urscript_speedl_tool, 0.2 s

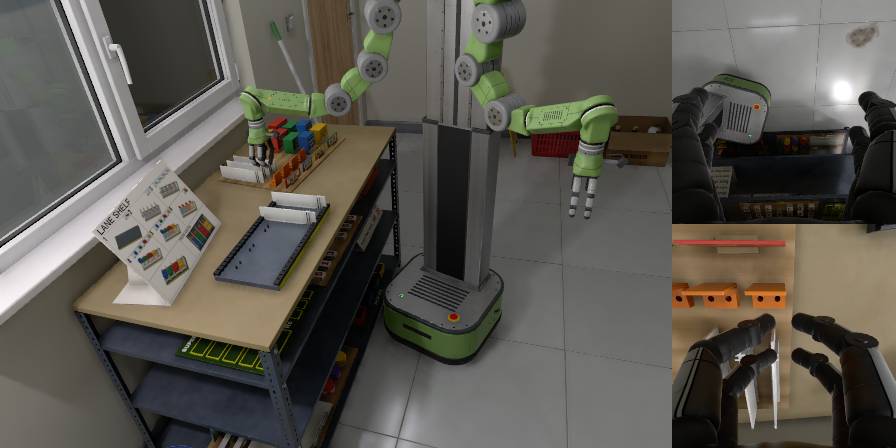R -365 845 1710, -1 100 -2, -41 -2 -91, 13, tips 18 -15 146, 18 15 146, -18 15 146, -18 -15 147. L 604 789 1185, 0 100 0, -39 0 -92, 126, tips 18 74 147, 18 -74 147, -18 -74 147, -18 74 147. Base. Camera 957, -6 56 83, 99 10 0

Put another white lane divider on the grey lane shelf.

speedl(in_tool([-0.201, -0.190, 0.009, 0.02, 0.03, 0.08]), a=5) # right
rq_move(228) # right
set_thumb([0.000, 0.000, 0.000]) # right
set_index([0.000, 0.000, 0.000]) # right
set_middle([0.000, 0.000, 0.000]) # right
set_ring([0.000, 0.000, 0.000]) # right
speedl(in_tool([-0.002, 0.000, -0.001, 0.00, 0.00, 0.00]), a=5) # left
rq_move(0) # left
set_thumb([0.000, 0.000, 0.000]) # left
set_index([0.000, 0.000, 0.000]) # left
set_middle([0.000, 0.000, 0.000]) # left
set_ring([0.000, 0.000, 0.000]) # left
set_base([0.000, 0.000, 0.00])
